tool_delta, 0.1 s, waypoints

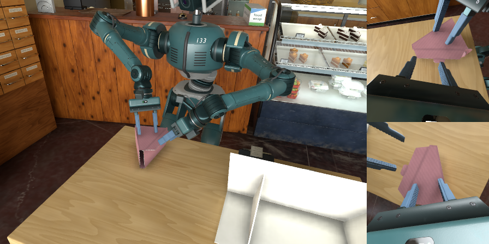R -115 505 782, 13 90 -41, -97 2 -25, 50. L -38 492 710, -70 70 13, 46 31 83, 56. Base. Camera 602, 2 51 86, 100 -4 0

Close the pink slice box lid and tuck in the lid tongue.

R498500504501499500500 L490509541500499500500 B501500500
